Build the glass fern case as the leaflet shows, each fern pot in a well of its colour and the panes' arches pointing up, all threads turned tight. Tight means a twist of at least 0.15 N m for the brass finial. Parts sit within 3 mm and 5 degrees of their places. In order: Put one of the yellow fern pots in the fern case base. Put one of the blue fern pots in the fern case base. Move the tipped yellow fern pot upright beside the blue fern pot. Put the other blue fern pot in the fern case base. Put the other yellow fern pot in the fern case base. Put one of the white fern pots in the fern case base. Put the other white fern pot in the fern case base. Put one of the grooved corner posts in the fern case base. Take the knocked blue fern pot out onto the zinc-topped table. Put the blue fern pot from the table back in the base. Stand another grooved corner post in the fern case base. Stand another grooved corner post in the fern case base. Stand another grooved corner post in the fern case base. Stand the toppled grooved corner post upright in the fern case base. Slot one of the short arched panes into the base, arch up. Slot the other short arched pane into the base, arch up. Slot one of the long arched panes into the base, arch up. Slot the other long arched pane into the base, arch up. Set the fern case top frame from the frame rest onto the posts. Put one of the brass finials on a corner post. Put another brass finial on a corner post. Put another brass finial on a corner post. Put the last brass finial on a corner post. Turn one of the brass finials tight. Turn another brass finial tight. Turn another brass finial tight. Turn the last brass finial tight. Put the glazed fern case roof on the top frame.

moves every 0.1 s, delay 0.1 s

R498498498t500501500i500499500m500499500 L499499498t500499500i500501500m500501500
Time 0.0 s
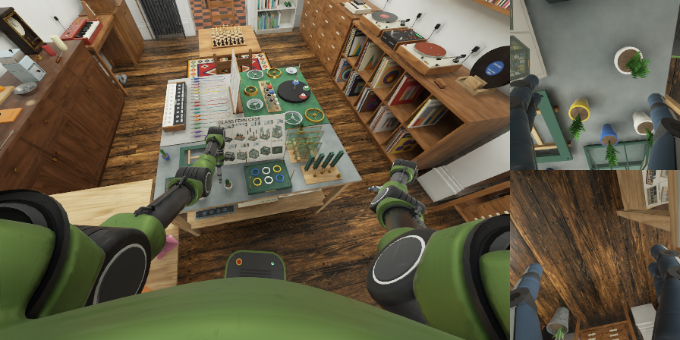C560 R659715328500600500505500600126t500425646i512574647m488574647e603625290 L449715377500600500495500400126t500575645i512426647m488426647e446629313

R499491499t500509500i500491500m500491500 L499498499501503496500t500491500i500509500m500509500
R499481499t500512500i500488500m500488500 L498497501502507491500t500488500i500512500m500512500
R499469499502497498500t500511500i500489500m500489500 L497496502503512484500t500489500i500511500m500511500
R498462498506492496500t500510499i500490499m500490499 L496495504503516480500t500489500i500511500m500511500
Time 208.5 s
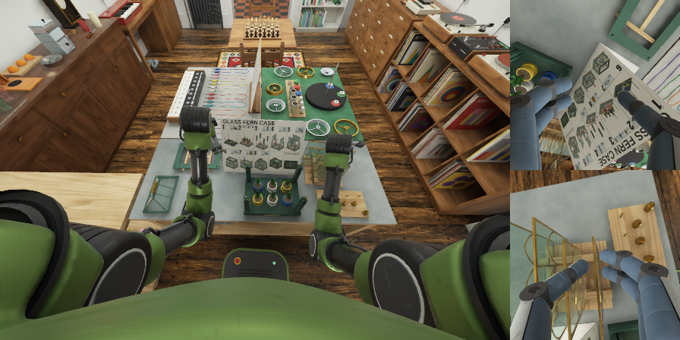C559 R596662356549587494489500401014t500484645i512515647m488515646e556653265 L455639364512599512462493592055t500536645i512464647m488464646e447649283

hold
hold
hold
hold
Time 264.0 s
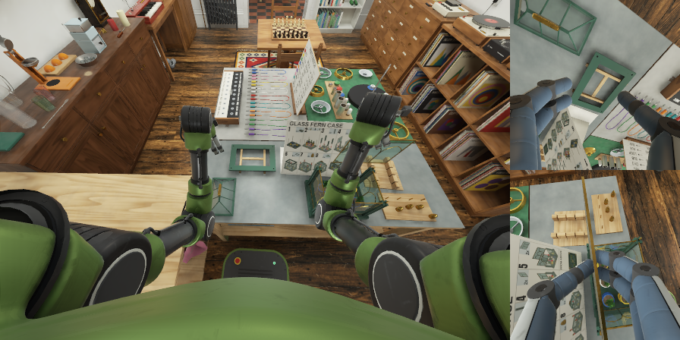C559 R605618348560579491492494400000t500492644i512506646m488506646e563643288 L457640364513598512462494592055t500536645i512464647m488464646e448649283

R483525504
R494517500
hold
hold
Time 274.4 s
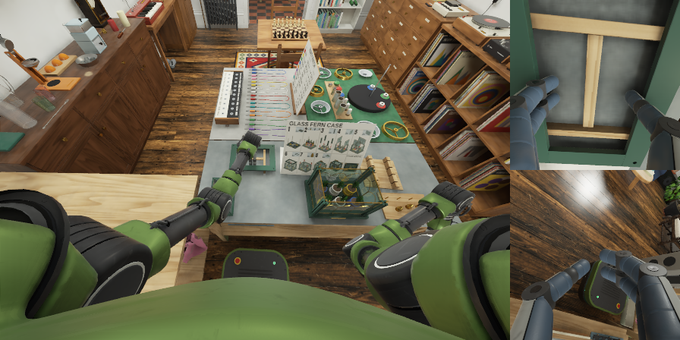C559 R660677267481565426427440466012t500485646i512514647m488514647e584649260 L494706395500600501502499600081t500546648i512448649m488448649e462639297

Lt500548483i500464487m500464487
Li500462486m500462486
Li500460485m500460485
Li500458484m500458484
Li500456483m500456483
Li500455482m500455482
Li500453480m500453480
Li500452479m500452479
Li500451478m500451478
Li500451478m500451478
hold
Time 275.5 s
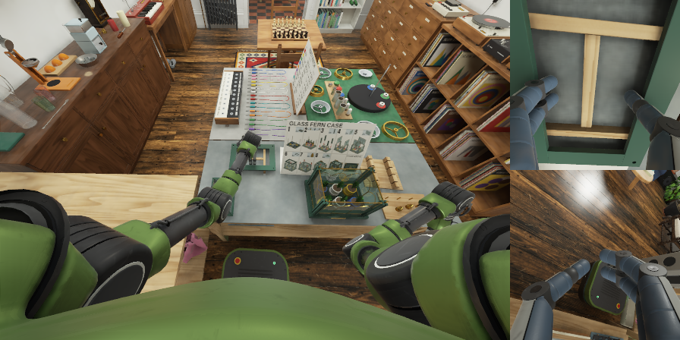C559 R660677267481565426427440466012t500485646i512514647m488514647e584649260 L494706395500600501502499600082t500545648i512446649m488446649e462639297

Li500451477m500451477
Lm500451477
Li500451477
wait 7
L498500497
L498493497
L498483497
L498466497
L498450497t500551483
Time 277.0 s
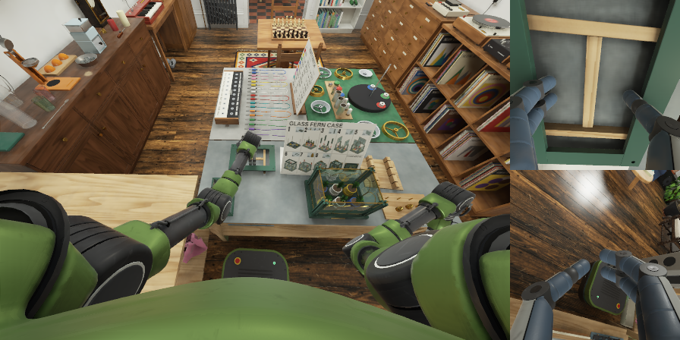C559 R660677267481565426427440466012t500485646i512514647m488514647e584649259 L494705394500600500502500600082t500543649i512445648m488445648e461640296

L497439492
L496433487
L496430481
L497430476
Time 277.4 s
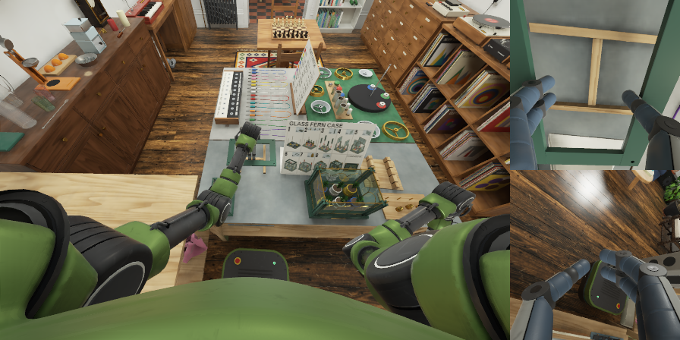C559 R660677267481565426427440466012t500485646i512514647m488514647e584649259 L493688393500600501502499600082t500543649i512444648m488444648e461641294

L499432471
L503435466
L509439461
L516443457
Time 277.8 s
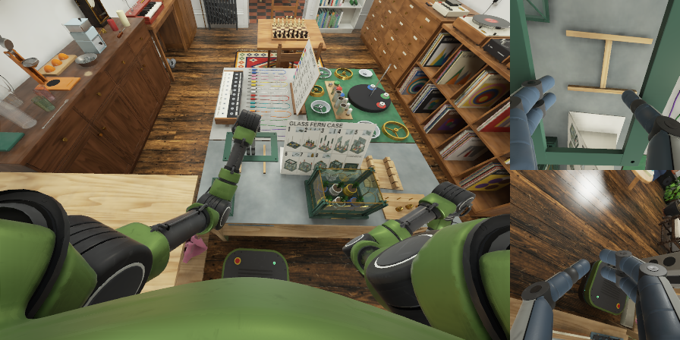C559 R660677267481565426427440466012t500485646i512514647m488514647e584649259 L493669386500600501502499600082t500543649i512444648m488444648e461642292

L524449454
L532455453
L540463453500500500500
L547470454
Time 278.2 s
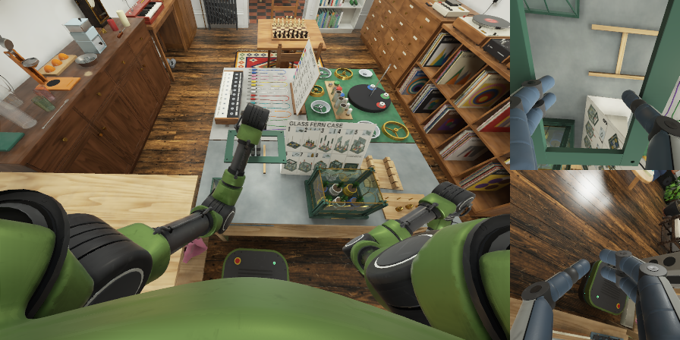C559 R660677267481565426427440466012t500485646i512514647m488514647e584649260 L498651372500600501502499600082t500543649i512444648m488444648e465643289

L553478456
L557484458
L560489461
L562493464
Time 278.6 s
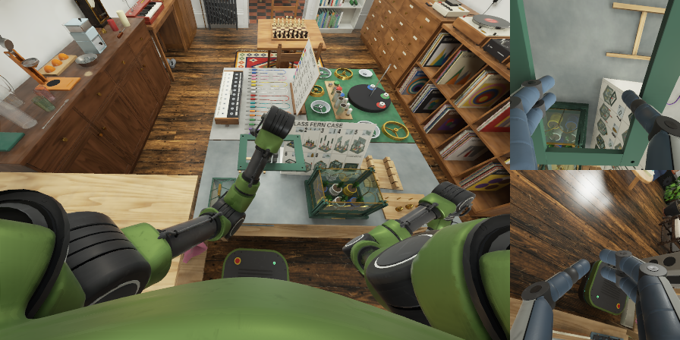C559 R660677267481565426427440466012t500485646i512514647m488514647e584649260 L516641356500600501502499600082t500543649i512444648m488444648e474641286

L563497467
L564500470
L565503473
L566504475
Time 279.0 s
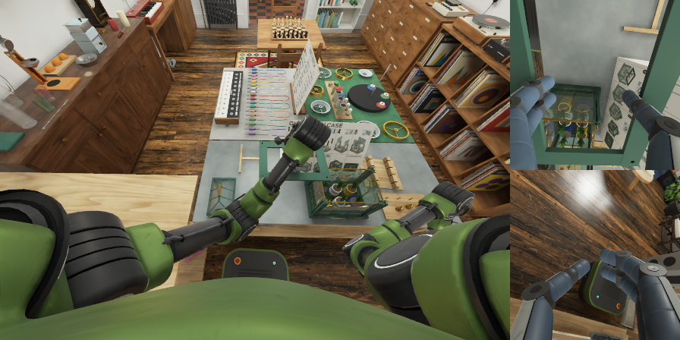C559 R660677267481565426427440466012t500485646i512514647m488514647e584649260 L535640346500600501502499600082t500543649i512444648m488444648e485638283

L566506477501501500500
L566508479
L566510481
L567511484
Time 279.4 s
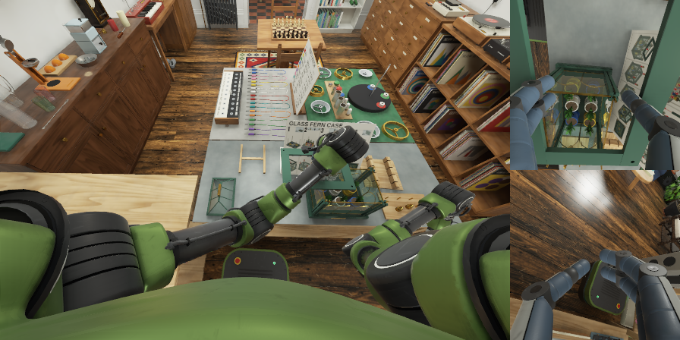C559 R659677267481565426427440466012t500485646i512514647m488514647e583649260 L560643338499600501502499600082t500543649i512444648m488444648e496632280

L567513486
L566514488
L562516490501500498500
L554516492
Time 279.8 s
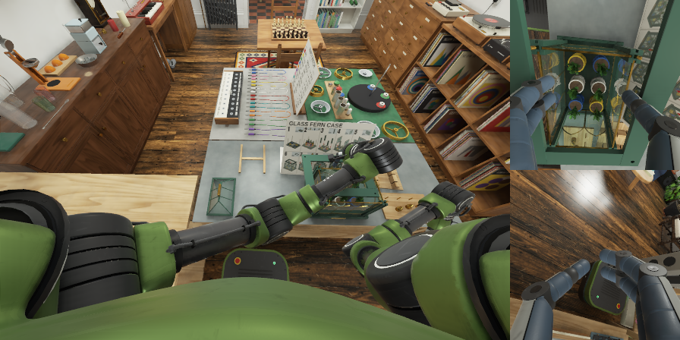C559 R659677267481565426427441466012t500485646i512514647m488514647e583649260 L582648333499600501503499600082t500543649i512444648m488444648e508621279

L539517495
L523516497
L510511499
hold
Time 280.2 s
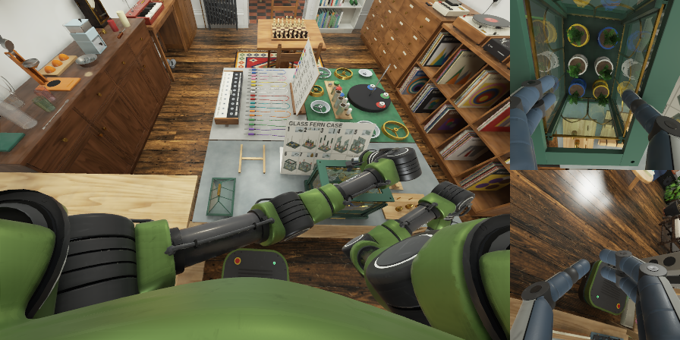C559 R659677267481565426427440466012t500485646i512514647m488514647e583649260 L597654331499600502502498600082t500543649i512443648m488443648e517608279

hold
hold
hold
hold
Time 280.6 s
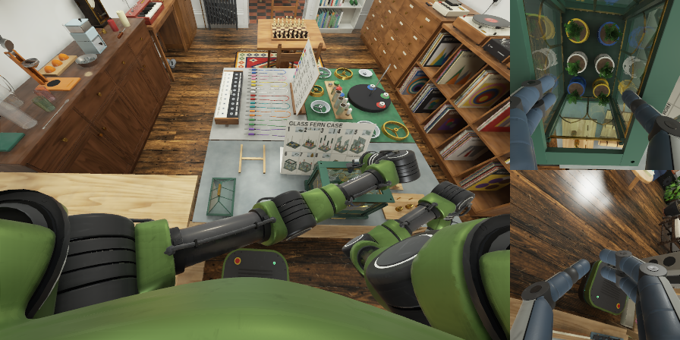C559 R659677267481565426427440466012t500485646i512514647m488514647e583649260 L599657331500600502503498600082t500543649i512443648m488443648e518607279

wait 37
L499501498500501500500
L499505497501501500500
L499507497
L499507497
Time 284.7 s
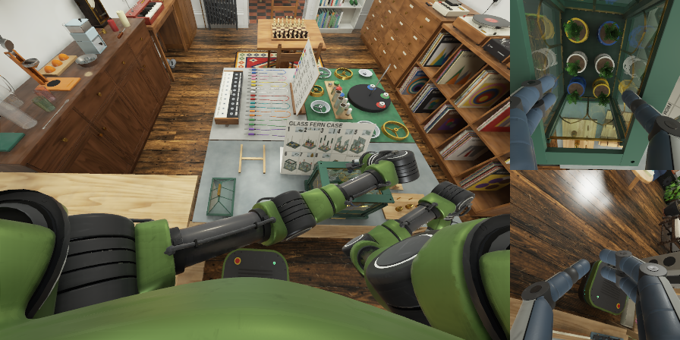C559 R659677267481565426427440466012t500485646i512514647m488514647e583649260 L599657331501600503503497600082t500543649i512443648m488443648e518607279

L498506498
L498505499
L498503499
hold
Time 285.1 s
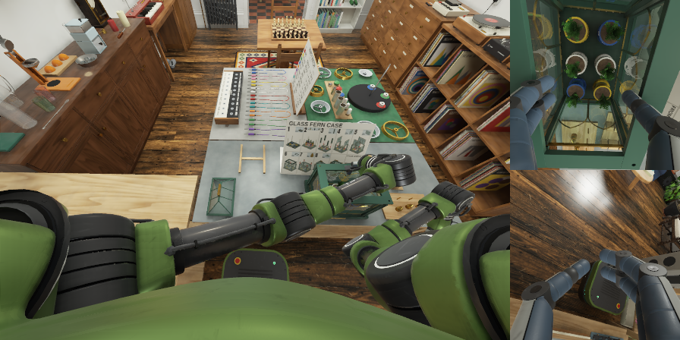C559 R659677267481565426427440466012t500485646i512514647m488514647e583649260 L599660331501600503503497600082t500543649i512443648m488443648e518608278

hold
hold
hold
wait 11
L498497498500499502500
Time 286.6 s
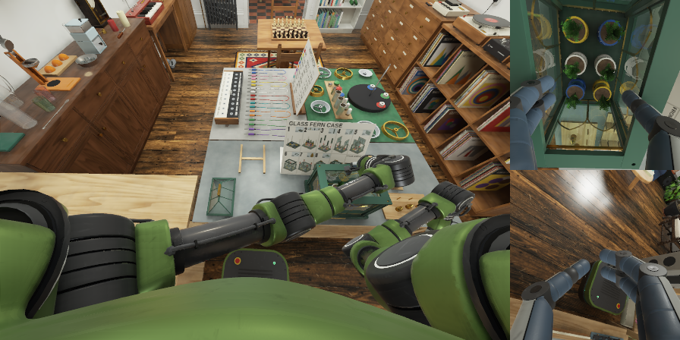C559 R659677267481565426427440466012t500485646i512514647m488514647e583649260 L599661331500600503503497600082t500543649i512443648m488443648e518608278

L498497498499498504500
hold
hold
L498498498
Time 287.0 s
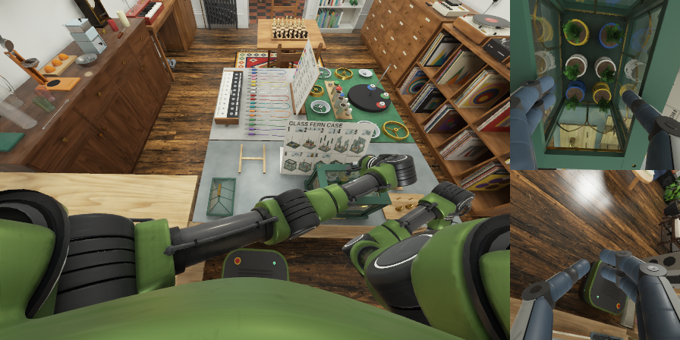C559 R659677267481565426427440466012t500485646i512514647m488514647e583649260 L599661331497600502502498600083t500543649i512443648m488443648e520604279

L498499498
hold
L497500498
L497500498
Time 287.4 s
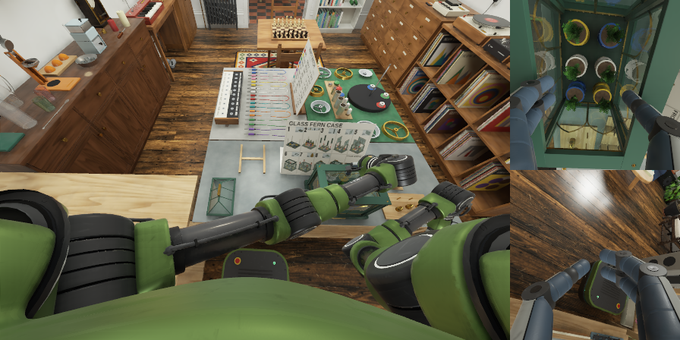C559 R659677267481565426427440466012t500485646i512514647m488514647e583649260 L599662331497600502502498600083t500543649i512443648m488443648e520604279

hold
L498499498
hold
hold
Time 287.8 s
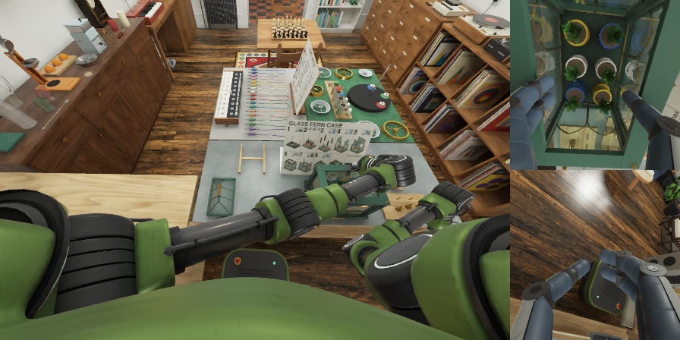C559 R659677267481565426427440466012t500485646i512514647m488514647e583649260 L599662331496600502502498600083t500543649i512443648m488443648e520604279

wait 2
L498499498
L498501498
L498502498
L498502498
